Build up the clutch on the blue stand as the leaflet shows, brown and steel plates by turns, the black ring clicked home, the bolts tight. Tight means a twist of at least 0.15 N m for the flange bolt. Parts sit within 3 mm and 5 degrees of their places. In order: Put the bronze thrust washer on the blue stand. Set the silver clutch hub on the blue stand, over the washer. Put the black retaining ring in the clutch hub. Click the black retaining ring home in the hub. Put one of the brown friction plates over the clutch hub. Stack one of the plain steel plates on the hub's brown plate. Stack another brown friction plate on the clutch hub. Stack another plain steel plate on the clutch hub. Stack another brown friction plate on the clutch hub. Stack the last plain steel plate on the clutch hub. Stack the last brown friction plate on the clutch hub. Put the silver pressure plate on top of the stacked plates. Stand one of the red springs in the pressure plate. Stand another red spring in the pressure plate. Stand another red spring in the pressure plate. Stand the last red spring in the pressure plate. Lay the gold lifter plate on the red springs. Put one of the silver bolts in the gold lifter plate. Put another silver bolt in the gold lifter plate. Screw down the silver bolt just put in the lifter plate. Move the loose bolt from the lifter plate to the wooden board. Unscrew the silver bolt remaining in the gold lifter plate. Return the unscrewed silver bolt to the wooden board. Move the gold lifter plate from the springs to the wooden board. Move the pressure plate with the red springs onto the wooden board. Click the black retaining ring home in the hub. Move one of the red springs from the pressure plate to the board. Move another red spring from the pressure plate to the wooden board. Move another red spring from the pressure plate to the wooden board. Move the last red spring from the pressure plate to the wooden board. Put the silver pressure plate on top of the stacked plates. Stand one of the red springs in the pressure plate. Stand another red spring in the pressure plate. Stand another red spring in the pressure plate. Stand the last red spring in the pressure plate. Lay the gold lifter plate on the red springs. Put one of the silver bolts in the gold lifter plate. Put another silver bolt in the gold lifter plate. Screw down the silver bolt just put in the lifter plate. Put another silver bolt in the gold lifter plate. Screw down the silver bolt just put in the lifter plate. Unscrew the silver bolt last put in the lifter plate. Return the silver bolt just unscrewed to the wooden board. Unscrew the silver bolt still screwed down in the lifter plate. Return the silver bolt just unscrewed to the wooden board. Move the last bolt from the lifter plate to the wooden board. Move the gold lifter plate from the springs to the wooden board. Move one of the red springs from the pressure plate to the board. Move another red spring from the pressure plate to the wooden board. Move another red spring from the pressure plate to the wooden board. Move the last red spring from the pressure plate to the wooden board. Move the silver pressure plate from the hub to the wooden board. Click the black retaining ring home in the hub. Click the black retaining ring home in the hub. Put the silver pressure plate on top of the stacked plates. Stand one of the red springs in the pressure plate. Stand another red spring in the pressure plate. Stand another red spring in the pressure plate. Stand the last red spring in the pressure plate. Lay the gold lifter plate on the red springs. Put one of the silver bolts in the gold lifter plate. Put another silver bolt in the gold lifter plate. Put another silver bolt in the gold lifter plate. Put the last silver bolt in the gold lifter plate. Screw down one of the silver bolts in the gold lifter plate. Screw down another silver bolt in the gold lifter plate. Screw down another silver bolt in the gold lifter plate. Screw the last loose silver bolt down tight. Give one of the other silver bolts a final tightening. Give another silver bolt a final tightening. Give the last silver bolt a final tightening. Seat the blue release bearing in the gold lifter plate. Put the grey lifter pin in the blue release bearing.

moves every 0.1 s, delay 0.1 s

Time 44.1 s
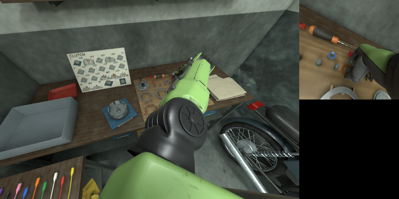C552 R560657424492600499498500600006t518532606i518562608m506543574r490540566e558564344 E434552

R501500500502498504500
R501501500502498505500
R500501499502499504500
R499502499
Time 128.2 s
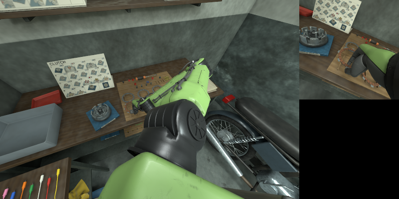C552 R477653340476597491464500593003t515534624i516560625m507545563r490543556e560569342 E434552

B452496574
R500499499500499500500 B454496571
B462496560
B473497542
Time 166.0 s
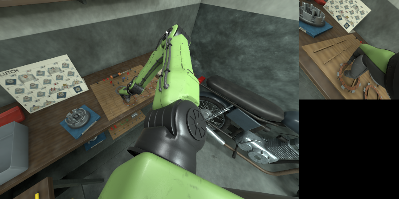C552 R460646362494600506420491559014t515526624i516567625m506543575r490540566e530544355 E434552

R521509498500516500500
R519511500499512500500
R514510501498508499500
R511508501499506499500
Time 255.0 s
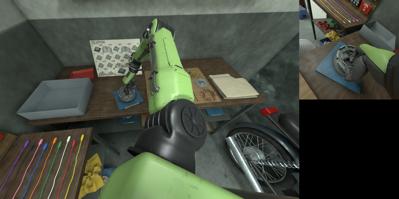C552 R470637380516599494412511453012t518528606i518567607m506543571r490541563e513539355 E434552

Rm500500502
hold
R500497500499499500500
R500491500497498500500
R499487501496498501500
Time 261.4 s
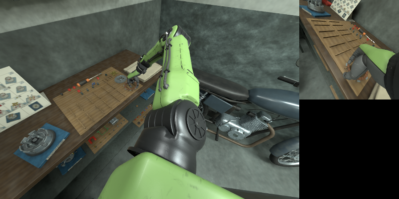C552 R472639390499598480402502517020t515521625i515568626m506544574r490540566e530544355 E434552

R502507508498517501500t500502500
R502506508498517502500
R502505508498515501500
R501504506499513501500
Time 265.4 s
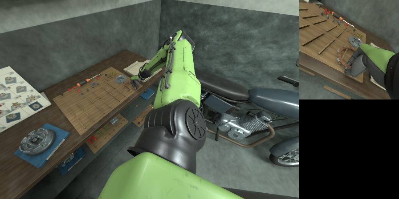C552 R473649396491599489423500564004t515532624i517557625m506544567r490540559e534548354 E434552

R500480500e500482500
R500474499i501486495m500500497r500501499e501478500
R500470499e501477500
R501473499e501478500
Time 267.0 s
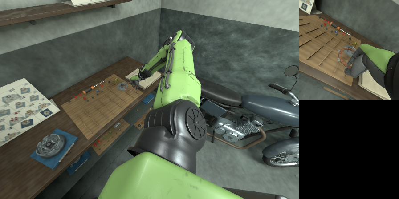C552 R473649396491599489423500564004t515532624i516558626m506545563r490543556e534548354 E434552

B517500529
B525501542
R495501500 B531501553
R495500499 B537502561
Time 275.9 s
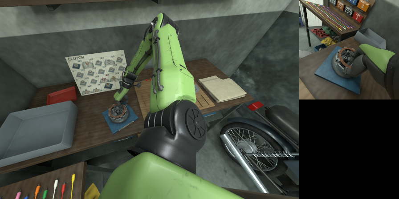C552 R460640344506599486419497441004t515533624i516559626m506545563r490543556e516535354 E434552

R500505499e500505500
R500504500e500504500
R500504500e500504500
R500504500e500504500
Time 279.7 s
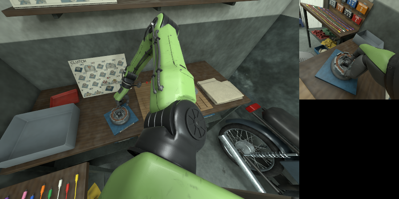C552 R460640344506599486419497441014t515526624i515568626m507543574r490540566e516535354 E434552

hold
hold
hold
R503499512499504500500
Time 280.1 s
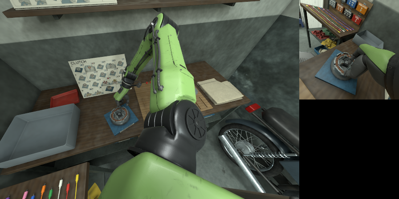C552 R460640344506599486419497441014t515526624i515568626m507543574r490540566e516535354 E434552

R507499525498508500500t500496500i500504500
R513502536497512500500t500489500i500511500
R519506542498515499500
R525510544499516498500
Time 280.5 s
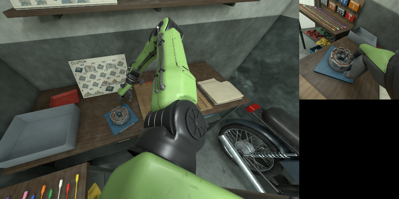C552 R464640356504598482412495453024t515520625i515574626m507543574r490540566e521538355 E434552

R529512542500516498500
R533513539501516498500
R535514537501516497500
R537513536502516497500
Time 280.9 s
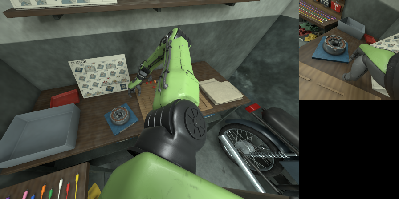C552 R478645373502598481403497476030t515515624i515579626m507543574r490540566e530546355 E434552

R539511534502516497500
R541509531501516497500
R543508530501516497500
R544506528501515497500
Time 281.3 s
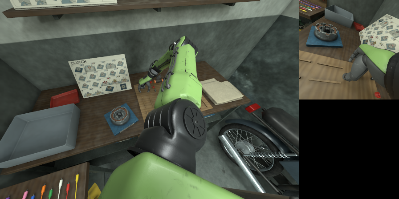C552 R495650388501598482400501500031t515515624i515579626m507543574r490540566e539552353 E434552

R545504526501515497500
R546503524501516497500
R548502522501516497500
R549501520501516497500
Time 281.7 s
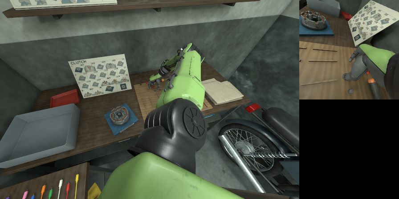C552 R515651399501598483403505523031t515515624i515579626m507543574r490540566e546558350 E434552

R549500518501516497500
R550499516502516497500
R551499514502516498500
R552500511503516498500
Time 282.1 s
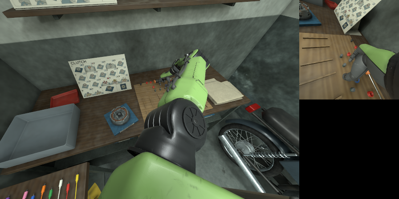C552 R537651407501599484412508546031t515515624i515579626m507543574r490540566e553562347 E434552

R552501508503517498500
R552501505503517498500
R552501503503517498500
R552502499503517498500
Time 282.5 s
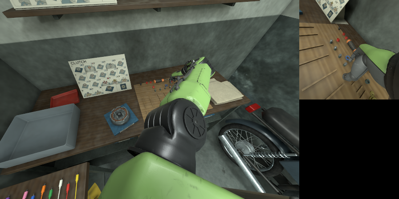C552 R560652410499599488426507567031t515515624i515579626m507543574r490540566e560568342 E434552

R553502496503518499500
R552503493503518499500
R549504491503518499500
R543505491503517499500
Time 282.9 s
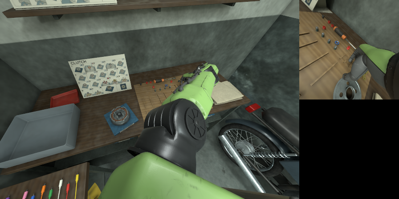C552 R582653408498600493447505584031t515515624i515579626m507543574r490540566e565574337 E434552

R536507491503514499500
R526508492502511499500
R517508494502508499500
R510505497502505499500
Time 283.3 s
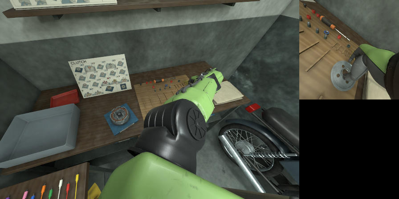C552 R596656405498600497465502593031t515515624i515579626m507543574r490540566e568580332 E434552

R506504497
R502501498500501500500
hold
hold
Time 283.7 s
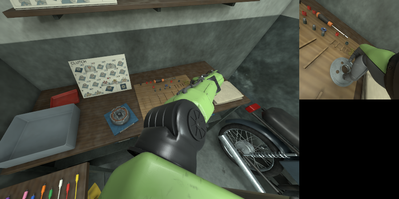C552 R599657404498600498468501595031t515515624i515579626m507543574r490540566e569582331 E434552

R500500500
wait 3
R500504500501501499500
R501509500501502499500
R500510500501502499500
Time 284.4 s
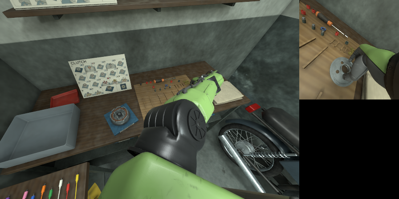C552 R599658404499600499469501595031t515515624i515579626m507543574r490540566e569582331 E434552

R500508500501502499500
R500506500
R500504499501501499500
R500502499
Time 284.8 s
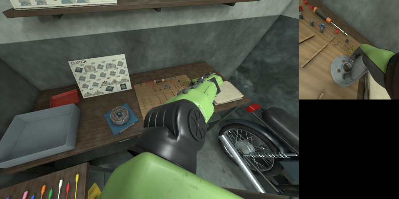C552 R599662404500600500471500596031t515515624i515579626m507543574r490540566e569583330 E434552

hold
R500500500
Rt500506500i500494500
hold
Ri500494500
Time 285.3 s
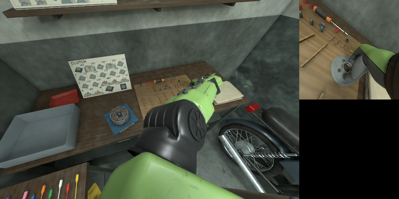C552 R599662404500600500472500596027t515518624i515576626m507543574r490540566e569584329 E434552

Rt500504500i500494500
Rt500504500i500494500
Rt500501500i500499500
Rt501507499i501491498m500500499
Rt501515496i502483495m500500497r500500497
Rt502522494i503477493
Ri503479494m500500497r500500497
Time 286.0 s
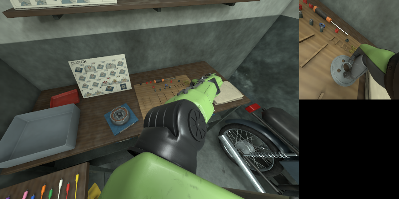C552 R599662404500600500471500596020t515522624i515570625m507543572r490540564e569584329 E434552

Rt502522494i503479494m500500497r500500497
Rm500500497
Rm500500497r500500497
hold
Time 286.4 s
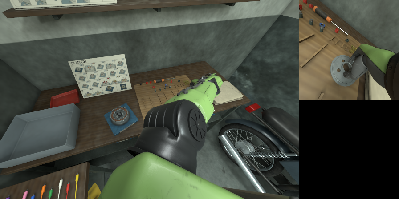C552 R599662404500600500471500596019t515523624i515570625m507543568r490540560e569584329 E434552

Rm500500497r500501497
R500496500
R500490500499498501500m500500497r500501498
R498486500498495501500
R495484502498493499500m500501498r500501499
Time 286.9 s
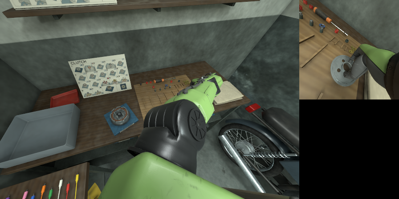C552 R599661404500600500470500595019t515523624i515570625m507543565r490541557e569583330 E434552

R485485507499489499500
R469487514500486500500
R458490518500485501500i504478494m500501499r500501499
R452492519501485501500
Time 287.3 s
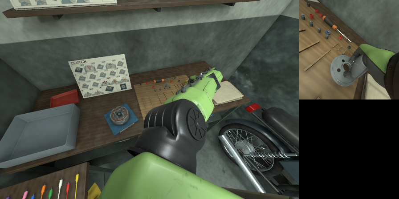C552 R592655407500600498456502590019t515523624i515570625m507544563r490542556e567579333 E434552

R450495517501486502500
R448495514501486503500
R448495510501486503500
R447496506500486502500
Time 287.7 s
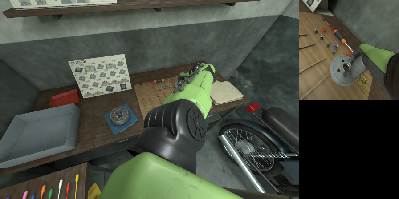C552 R571652414498600499437500578020t515523624i516570626m507545562r490543556e563574338 E434552

R447497503500485502500
R447496499500485503500
R447496496500485503500
R448497492499485502500
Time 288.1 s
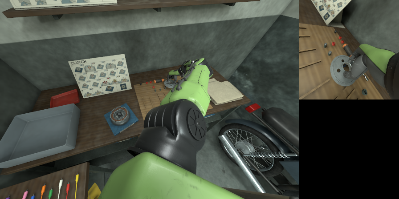C552 R547651416495600498422497562020t515523624i516570626m507545562r490543556e558569343 E434552

R448497489499485502500
R449497486499485501500
R450498483500485501500
R450498480500484501500
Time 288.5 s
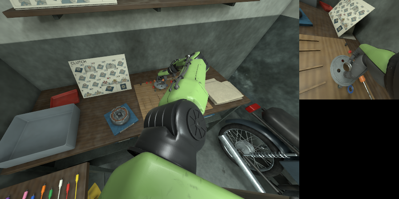C552 R525650412494600496410496543020t515523624i516570626m507545562r490543556e553564347 E434552

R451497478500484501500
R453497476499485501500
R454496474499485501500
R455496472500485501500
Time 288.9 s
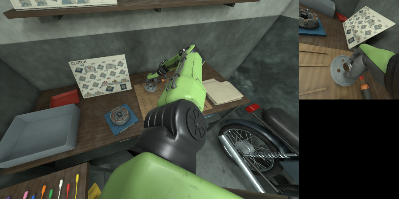C552 R504650402494600494402495521020t515523624i516570626m507545562r490543556e547558350 E434552

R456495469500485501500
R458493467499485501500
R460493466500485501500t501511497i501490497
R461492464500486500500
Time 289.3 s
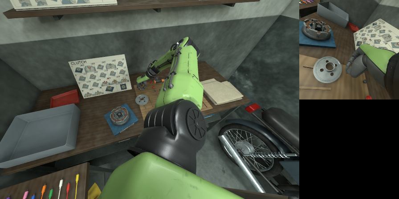C552 R484648389495600493400495498000t516540620i518551621m507545562r490543556e540552353 E434552

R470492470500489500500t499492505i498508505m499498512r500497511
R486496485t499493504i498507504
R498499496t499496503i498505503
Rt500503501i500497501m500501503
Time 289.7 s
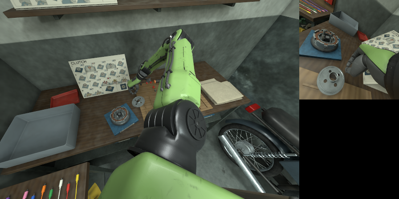C552 R472645378496600493402495483000t515535624i517557625m506543571r490540564e534547354 E434552

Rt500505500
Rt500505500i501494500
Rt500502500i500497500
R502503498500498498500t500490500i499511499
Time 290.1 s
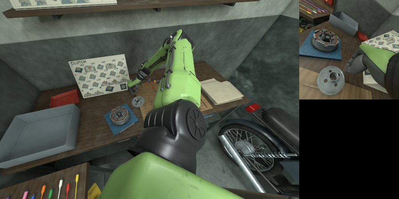C552 R472645378496600492402494483000t515539624i517554626m506544574r490540566e534547354 E434552

R506508495501496495500t500481500i499519499
R509512493501493492500t500478500i499524499
R510513491501492491500i499517500
R508512492501493492500
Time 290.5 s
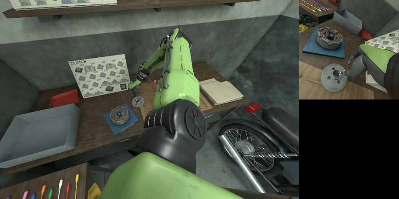C552 R475648376503600493403501477018t515523625i516570625m506544574r490540566e530546355 E434552

R506510494501494493500
R505507496501496495500
R503504498500498497500
R502501499500499499500
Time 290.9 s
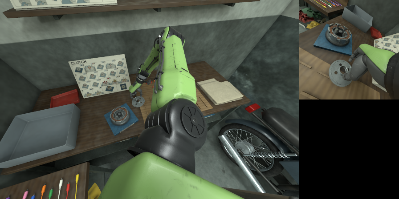C552 R479653374513599495406511469030t515516625i515578626m506544574r490540566e524545355 E434552

hold
R500500499
hold
hold
